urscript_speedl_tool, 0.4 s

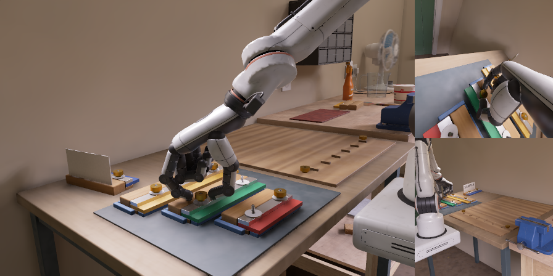R -24 282 641, 1 100 0, -97 1 22, 14, tips 20 41 155, 29 90 157, 9 63 99, -14 58 88, -31 58 79. Camera 317, -1 24 97, 100 4 0

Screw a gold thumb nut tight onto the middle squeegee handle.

speedl(in_tool([-0.001, 0.000, 0.000, 0.00, 0.00, 0.00]), a=5)
rq_move(254)
set_thumb([-0.011, 0.023, -0.002])
set_index([0.012, -0.023, -0.002])
set_middle([0.000, 0.000, 0.000])
set_ring([0.000, 0.000, 0.000])
set_little([0.000, 0.000, 0.000])
